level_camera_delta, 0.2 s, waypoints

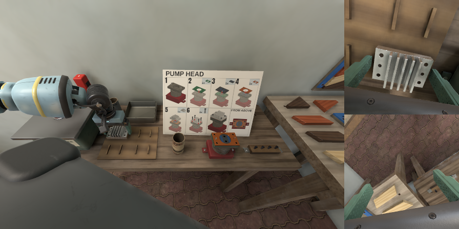R 483 241 -1, 0 100 1, -91 -1 40, 110. L -257 480 337, 0 100 1, -100 0 -1, 104. Base. Head 24 47. Camera 1296, 0 73 68, 100 0 0

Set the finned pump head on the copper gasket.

R500500500 L501507500500500500500
